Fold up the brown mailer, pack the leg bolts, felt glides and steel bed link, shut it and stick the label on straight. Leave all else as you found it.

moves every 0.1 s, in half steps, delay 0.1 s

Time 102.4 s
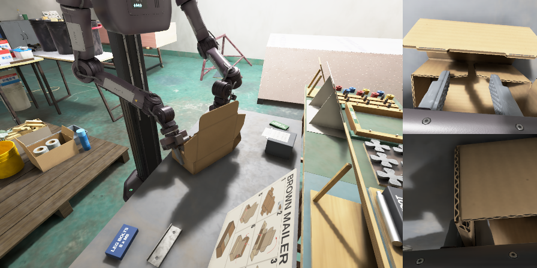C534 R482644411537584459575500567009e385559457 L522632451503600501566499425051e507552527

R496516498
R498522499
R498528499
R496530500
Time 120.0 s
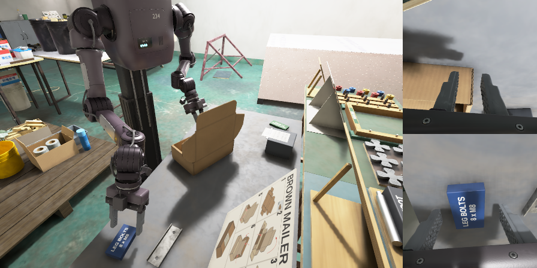C534 R444640335489591461596500472073e399589429 L501635473537584459574500567029e477580580

hold
R496506494500502500500
R488516479500504500500
R486524473500504500494
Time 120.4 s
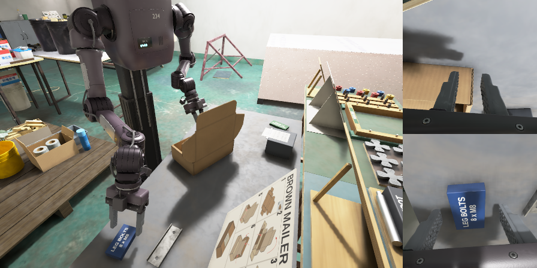C534 R443642334488591461596500471073e400588428 L502635473537584459574500567029e477580580

R490528479
R495524491
R497508496498502499500
hold
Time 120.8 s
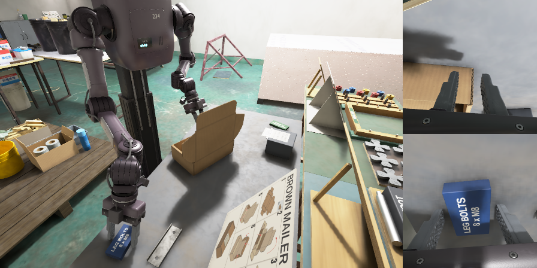C534 R441647330488592462595500470067e403587427 L502635473537584460574500567029e477580580

R499498502
R499500502500500500470
hold
hold
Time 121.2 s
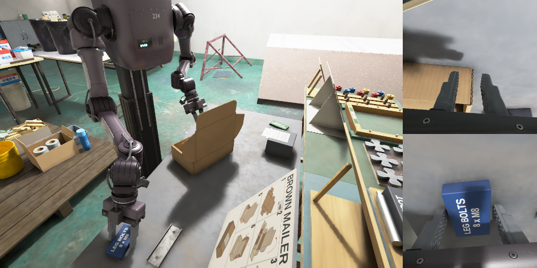C534 R441647329488591462595500469050e403587427 L501635473537584459574500567029e477580580

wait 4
R498496504
R498494504
hold
hold
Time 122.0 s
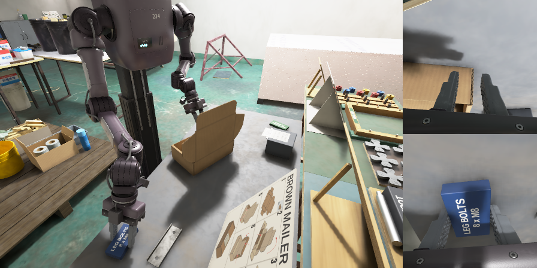C534 R441647330488592462595500469049e403588427 L501635473537584459574500567029e477580580

hold
R500456504 L535492537
R501418512500496500500 L570482570502498501500
R508420542499490497500 L578476581
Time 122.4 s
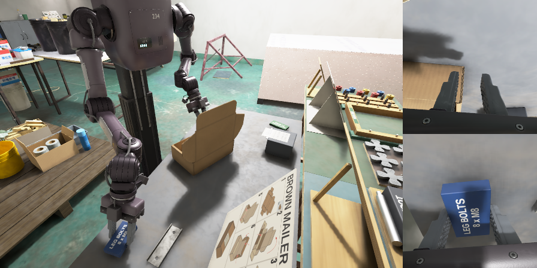C534 R441638330488592461596500470049e400588427 L509634480537584460574499567029e481572589

R513444573499484497500 L577476580502498501500
R518458596500480496500 L573472578502498501500
R522466609498476495500 L572468576502498501500e476448535
R528470616498472495500 L572462576503498504500
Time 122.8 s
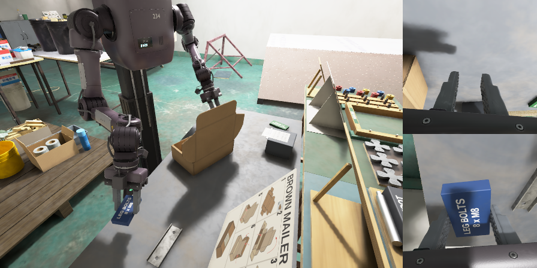C534 R446627353499591459599496488049e388591436 L528627499536585462573499568029e479556601

R533470619500470496500 L574454576503498504500e476486508
R539472620500470496500 L569442572503498504500e463522489
R544474620500470496500 L561434566503496504500e469546476
R549478618501470498500 L536452544e491536478
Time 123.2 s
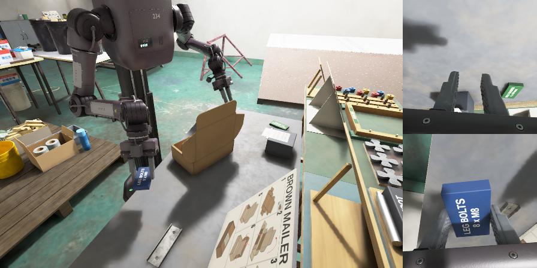C534 R454622376510591459599493508049e375590442 L541615513535586464572500570029e472558600

R554480616501468498500 L513480515e503516490
R563484613501468498500 L503496499
R570488612500468500500
R574494608499468502500
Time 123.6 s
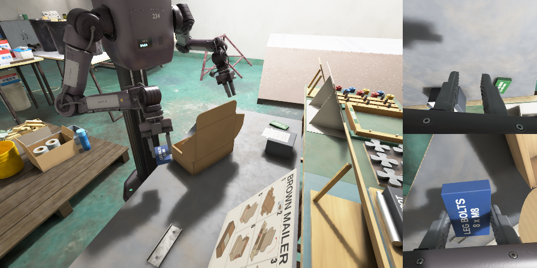C534 R467619401519591462595493531049e372586431 L543613515535587464572500570029e472560599

R579498601499466502500
R587502596499466502500
R593506592500468504500
R599512584499468506500
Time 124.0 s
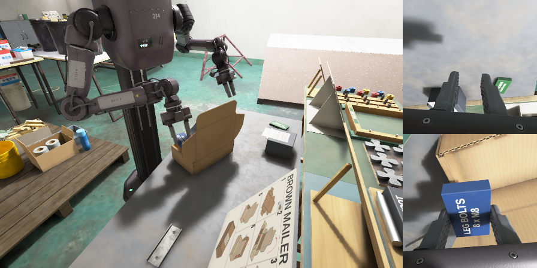C534 R486620421525591467584497553049e387586425 L543613515535587464572500570029e472560599

R601514576499470506500
R568510551498480504500
R525502521
hold
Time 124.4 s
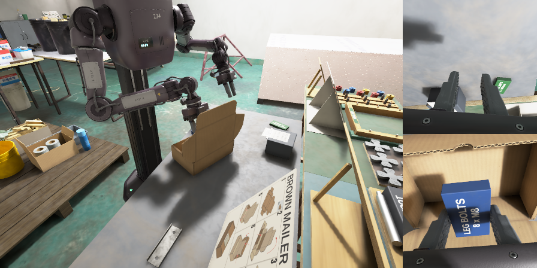C534 R501622433526591469576501565049e401588428 L543613515535587464572500570029e472560599

hold
hold
hold
R500498500
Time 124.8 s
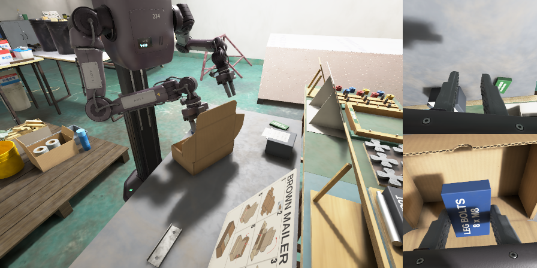C534 R501622432527591469576500565049e401588428 L543613515535587464572500570029e472560599

R498500499
hold
R496498498
hold
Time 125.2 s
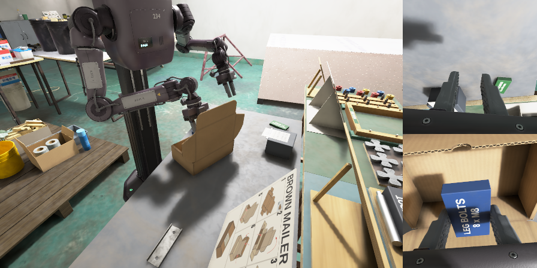C534 R501622432527591469576500565049e401588429 L543613515535587464572500570029e472560599

hold
R505534494
R510568485
R505582489
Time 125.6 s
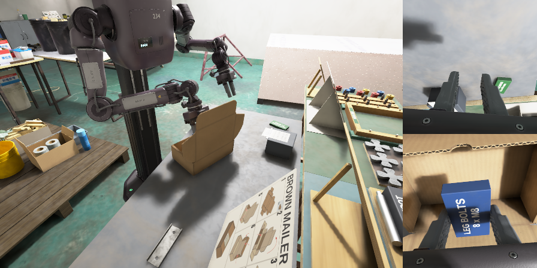C534 R503632430526591469576500565049e401590432 L543613515535587464572500570029e472560599

R499582497
R497568501
R497548501501498498510
R497526501500500500508
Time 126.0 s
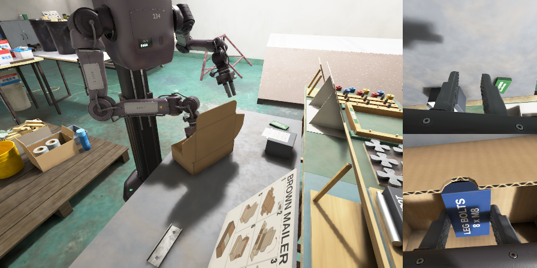C534 R503645430527591470575500566049e399591437 L543613515535587464572500570029e472560599

R497506501500500500500
hold
hold
hold
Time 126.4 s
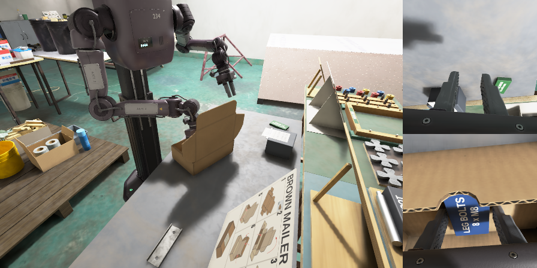C534 R503646430527592470575500566057e399592437 L543613515535587464572500570029e472560599

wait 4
R496498500
hold
hold
R498500499
hold
R497494501 L505500498500500500540
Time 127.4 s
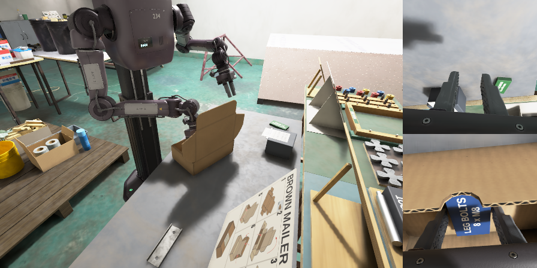C534 R502646430526592470575500566057e399592437 L543613515535587464572500570029e472560599

R497472501 L541510489502500501540
R496444500 L579520479503500504540
R496416505 L599524475505498504540
R488402505499500497500 L599526475505498504540
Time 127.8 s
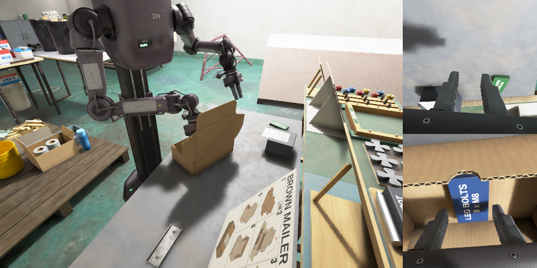C534 R502632431527591470575500566057e399590433 L561618511533589467571500570044e491563595

R469416485493496488500 L596526473504500502535
R451442458485494477500 L594526473504500502500
R431468432482492469500 L591530473
R419482416481490466500 L591534473502500501500
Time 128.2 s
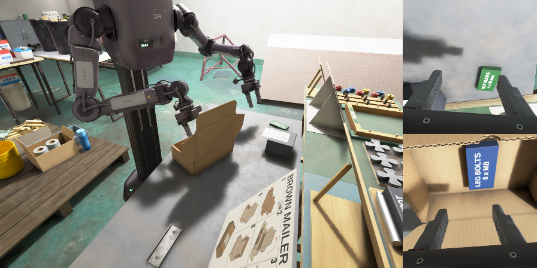C534 R493621422542583463572495569057e383585422 L580625505531590469571500570072e511563585

R412484412482492473500e349452504 L589538473503500504500
R410484411486494482500e363440511 L588544470503500504500
R412486412492496489500e383430507 L581558466
R409488413e405418494 L566564466502500501500
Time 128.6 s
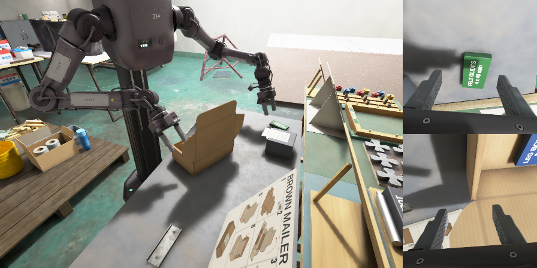C534 R473618403555572458567491573057e353572423 L600635499529591471571500571072e524566569

R406486414501500503500e426408477 L534540477
R404486415503500508500e445402466
R401486416505502516500e464404460
R401486416509506522500e481408457
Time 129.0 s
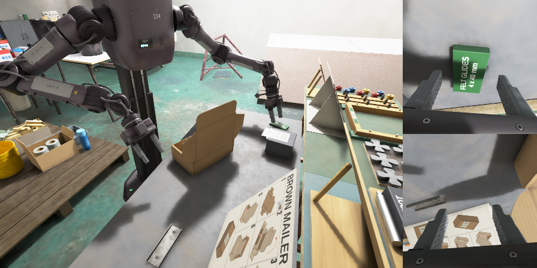C534 R453615384551576460567494574057e339550417 L605640496528592471571500571072e526567563

R400484413512508526500e493422463
R408486419514508527500e501446471 L498502499
R442490451509506518500
R478494482
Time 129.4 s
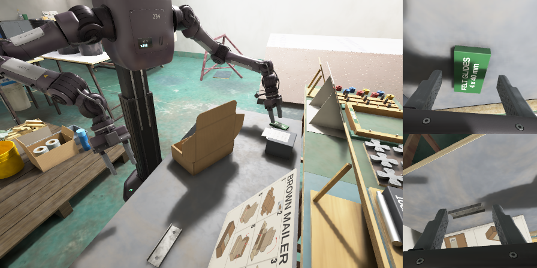C534 R436613369536587465571499570057e338537411 L605640496529591471571500571072e526567563

hold
R497496501499500502500
R497498501
hold
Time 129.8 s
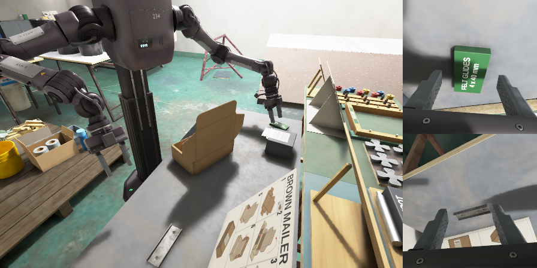C534 R435612368535587465571500570057e339537411 L605640496529591471571500571072e526567563

hold
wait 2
R496500503 L496498503
hold
hold
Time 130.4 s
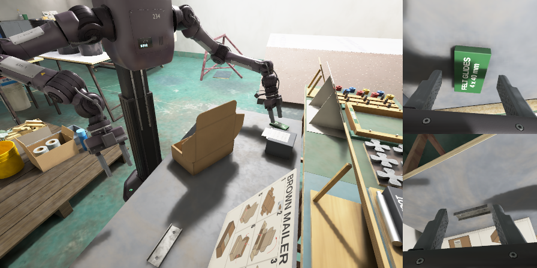C534 R435613368534587465571500570057e338537411 L604640496529591471571500571072e526568563

hold
L508510493
L517524484500500500494
R497498501 L515530483
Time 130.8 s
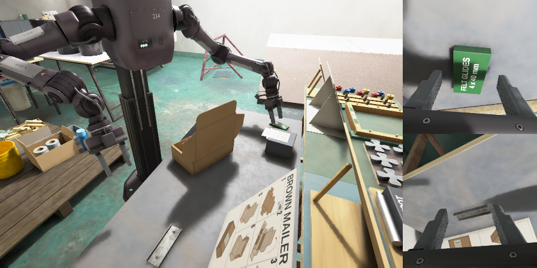C534 R435613369534587465571500570057e338537411 L607643494528591471571500571072e527568560

L511526487
L504514495
hold
L496498503
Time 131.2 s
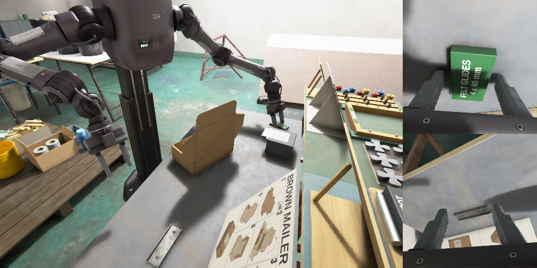C534 R435613368534587465571500570057e338537411 L608647493528592471571500571066e528569556

L497498501498500499470
hold
hold
hold
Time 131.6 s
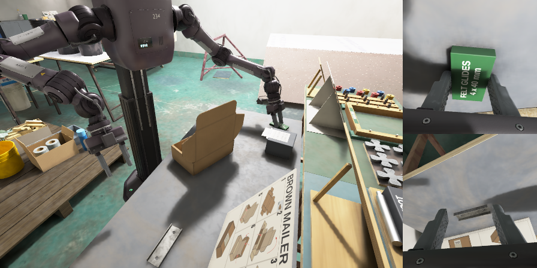C534 R435613368534587465571500570057e338537411 L608647493529591471571500571046e528569557

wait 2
L497460501
L491424500
L470424494499502497500
L444442483495504496500
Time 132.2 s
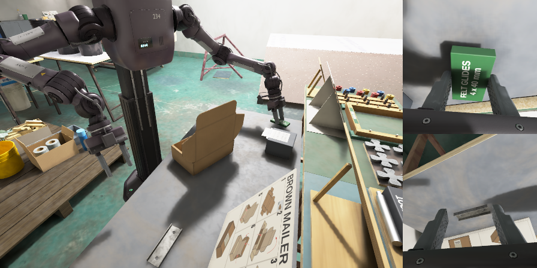C534 R435613368534587465571500570057e338537411 L607637492529591471571500571046e527567562

L418454471492504494500
L402460463493504492500
L395464460493504492500
L395466460492504494500
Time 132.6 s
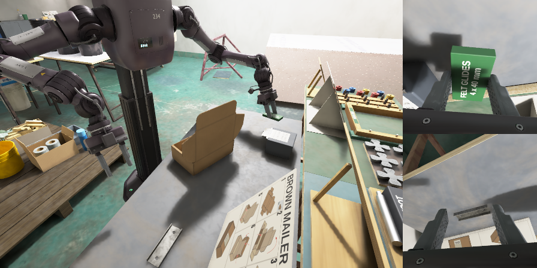C534 R435613368534587465571500570057e338537411 L585626484534587465573499568046e519569572

L395472455
L396474453496502498500
L397478452497504496500
L395484451
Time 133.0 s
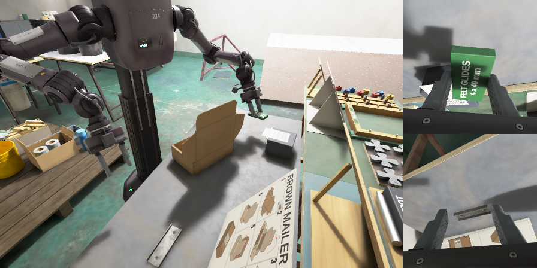C534 R435613368534587465571500570057e338537411 L565621475535585462574499567046e513572573

L399486448
L399490446499502502500
L399496443503502504500
L400500440505502504500
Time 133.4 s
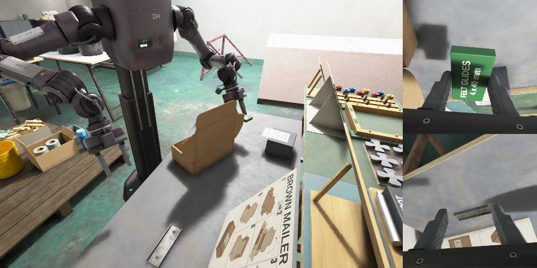C534 R435613368534587465571500570057e338537411 L542619463535585461575500566046e508581564

L404506437506502505500
L405510435507500508500e423552402
L406516434509500509500e422542406
L413518437511500510500e445524417
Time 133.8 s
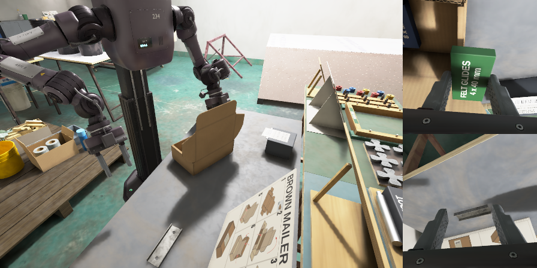C534 R435613368534587465571500570057e338537411 L521620449530589466575500566046e493592543

L449510464e476508450
L485502490501500503500e495502484
hold
hold
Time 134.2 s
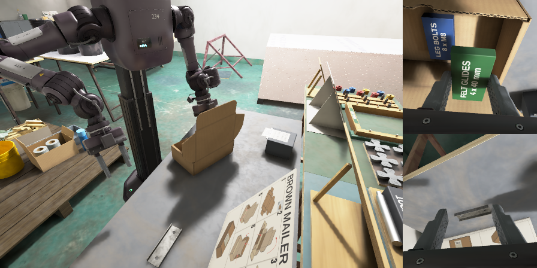C534 R435613368535587465571500570057e338537411 L512622441527591470575500566046e490593537

hold
hold
L501500503
hold
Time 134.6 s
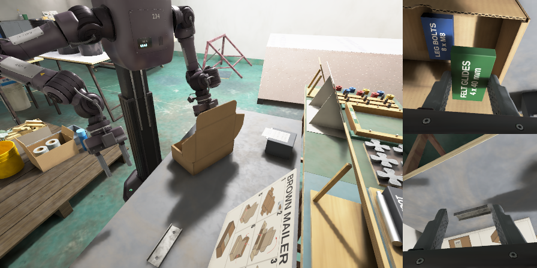C534 R435613368535587465571500570057e338537411 L512622442527591469575500566046e490593537

hold
hold
L505534494
L511568487
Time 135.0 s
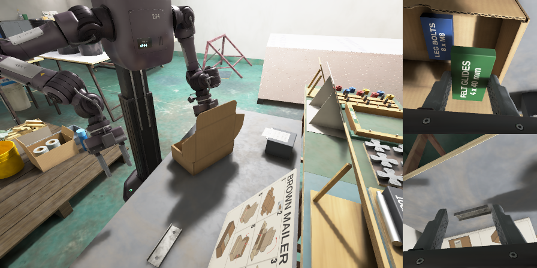C534 R435613368535587465571500570057e338537411 L512623441527591469576500566046e496591538

L514584494
L508584502
L502570505
L499550506497500501510
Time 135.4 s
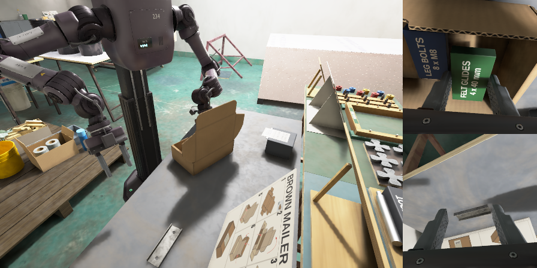C534 R435613368534587465571500570057e338537411 L514642440527591470575499566046e516582541

L498526504500500500509
hold
hold
hold
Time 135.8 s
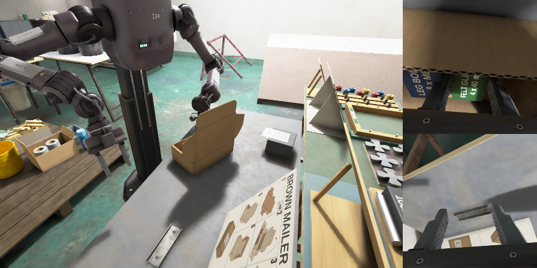C534 R435613368535587465571500570057e338537411 L514646440527591470575499566050e518581541

L501500503
hold
hold
R510518461495528487508 L498474504
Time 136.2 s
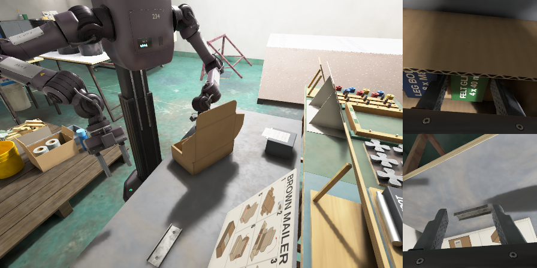C534 R435613368535587465571500570057e338537411 L514647440527591470575499566055e518581541

R521536417493556474500e524552496 L498446504
R529538405493564474500e539602510 L496426505
R538534418494562479500 L492416507
R553530433500562487500 L505420522498500499500
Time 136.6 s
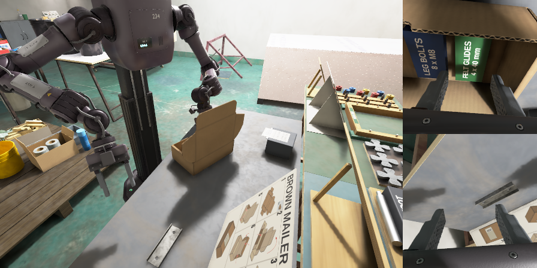C534 R441621349529579446594488533065e347555412 L513632440527591469576500565055e506588541

R570528443506566492500 L525432539496498498500
R590520462512562499500 L552452561495496496500
R601512480519556507500 L575474579496494494500
R605512491524550510500 L587484587496494494500e484492568
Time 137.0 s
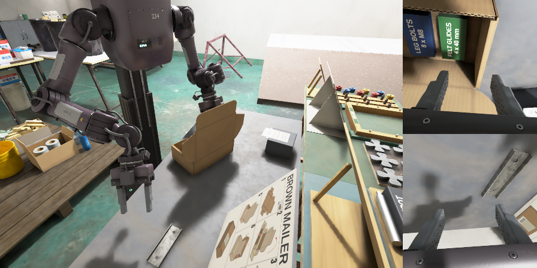C534 R462627339500586448598488481065e380577412 L526620455530589467574500568055e491592547

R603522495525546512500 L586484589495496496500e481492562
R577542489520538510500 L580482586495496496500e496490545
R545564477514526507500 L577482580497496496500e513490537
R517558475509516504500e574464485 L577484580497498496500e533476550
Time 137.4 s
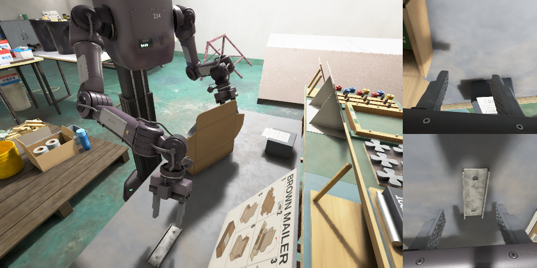C534 R476637336484591462591499458065e413572407 L542617471533588465572500569055e490589559

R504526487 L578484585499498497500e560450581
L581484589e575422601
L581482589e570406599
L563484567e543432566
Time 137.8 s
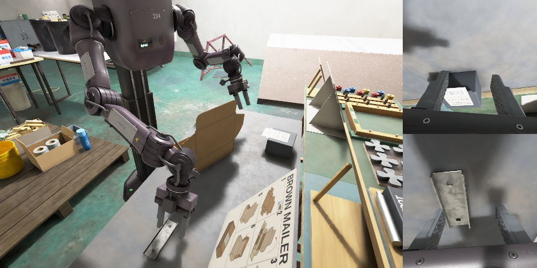C534 R476640334482592464590500455065e416570407 L560614490535587465571500570055e503573580

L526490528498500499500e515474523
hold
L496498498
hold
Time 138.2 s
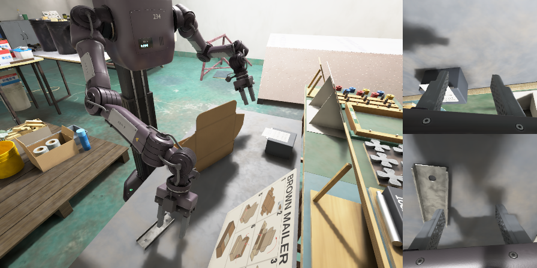C534 R476640334482592464590500455065e416571407 L564613494535587464572500570055e505570583

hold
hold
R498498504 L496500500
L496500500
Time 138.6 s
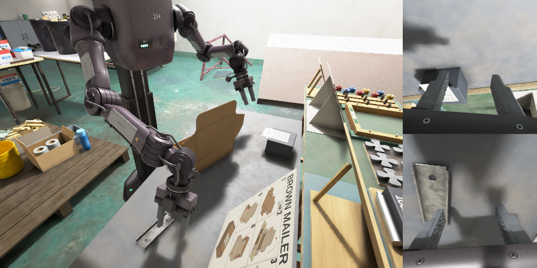C534 R476640334482591464590500455065e416571407 L564613494535587464571500570055e504570583

R497498501
hold
hold
R480498519500508500500
R463498535500516500500
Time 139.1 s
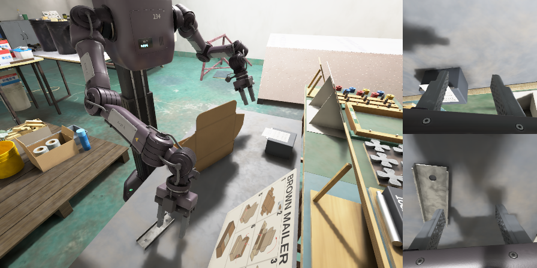C534 R475640335481591464588500453065e415572408 L564613494535587464571500570055e504570583

R453498541500518500500
R456498539500516500500
R472500524500510500500
hold
